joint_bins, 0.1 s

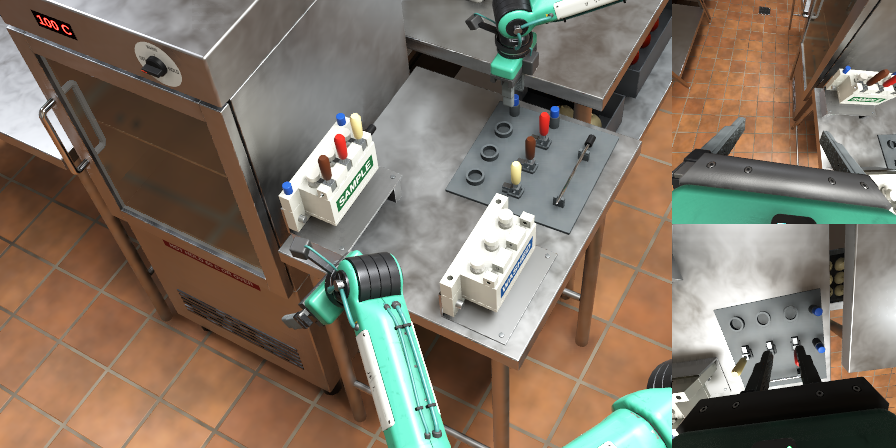R joints 114 29 -122 81 -65 75 -147, 682 -201 1004, 0 0 -100, 17 -99 0, 36. L joints 116 76 -93 110 80 -75 36, 611 443 1167, 64 0 -77, 0 -100 0, 110. Torso joints 602. Camera -56 895 2398, 47 -37 -80, -75 -64 -15

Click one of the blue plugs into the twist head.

124 130 128 117 127 130 117 83 128 128 128 128 128 128 128 255 128
